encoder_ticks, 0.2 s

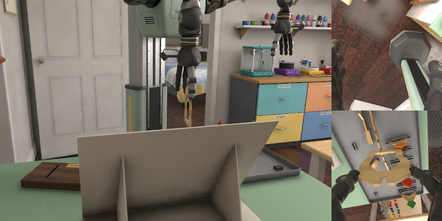R joints 109 60 -123 129 -71 -3 15, 394 -287 261, 0 1 -100, -77 63 1, 75, tips 0 -51 145, 23 78 145, 0 42 146, -23 77 145. L joints 132 65 -129 124 -81 14 -126, 424 350 371, 0 0 -100, 0 -100 0, 126, tips 0 76 145, 23 -74 147, 0 -74 147, -23 -74 147. Torso joints 842. Base. Camera 1003 -1040 439, -67 70 -25, 72 69 1
3288,2728,646,3518,1243,2015,2224,75,0,-51,145,23,78,145,0,42,146,-23,77,145,3554,2783,578,3455,1131,2208,617,126,0,76,145,23,-74,147,0,-74,147,-23,-74,147,842,0,0,2048

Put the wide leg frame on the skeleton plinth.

3280,2835,617,3554,1233,1963,2174,60,0,-31,144,23,78,145,0,14,141,-23,77,145,3554,2783,578,3456,1130,2208,617,126,0,76,145,23,-74,147,0,-74,147,-23,-74,147,842,0,0,2048
